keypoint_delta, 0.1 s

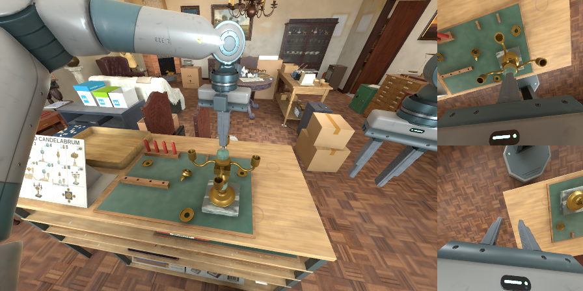R 391 297 259, 0 100 0, -85 0 52, 46. L 14 271 380, 0 100 1, 96 0 -29, 0. Base. Camera 1445, 0 60 80, 100 0 0

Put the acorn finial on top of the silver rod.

R500500500 L491488503497501495497501497 B500500500
